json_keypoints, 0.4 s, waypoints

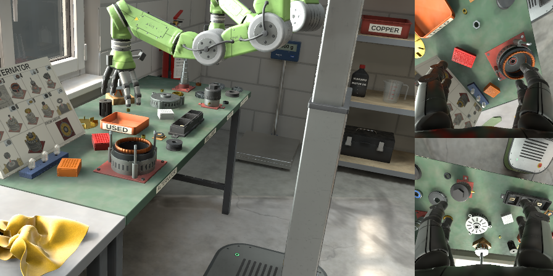R 398 -414 244, 0 0 -100, -23 97 0, 126, tips 18 -74 147, 18 74 147, -18 74 147, -18 -74 147. L 522 170 198, 0 0 -100, -87 49 0, 126, tips 18 74 146, 18 -74 147, -18 -74 146, -18 74 147. Base. Camera -166 1429 614, 27 -89 -36, -94 -32 8
{"right": {"points": [398.0, -414.2, 363.8, 415.0, -485.6, 244.0, 381.9, -343.2, 243.6], "thumb": [18.4, -73.8, 146.7], "index": [18.4, 73.7, 146.7], "middle": [-18.4, 73.7, 146.7], "ring": [-18.4, -73.7, 146.7]}, "left": {"points": [521.9, 170.6, 317.6, 458.7, 206.5, 197.4, 585.7, 134.3, 197.8], "thumb": [18.1, 73.8, 146.2], "index": [18.4, -73.7, 146.8], "middle": [-18.4, -73.7, 146.5], "ring": [-18.4, 73.6, 147.1]}, "base": [0.0, 0.0, 0.000]}

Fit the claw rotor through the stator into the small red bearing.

{"right": {"points": [399.0, -415.8, 362.7, 415.9, -487.1, 242.8, 382.8, -344.8, 242.6]}, "left": {"points": [522.9, 169.1, 317.3, 459.6, 205.1, 197.2, 586.6, 132.8, 197.4], "thumb": [18.0, 73.7, 146.2], "index": [18.4, -73.4, 147.2], "middle": [-18.4, -73.8, 146.4], "ring": [-18.4, 73.9, 147.0]}, "base": [56.1, -92.7, 0.003]}
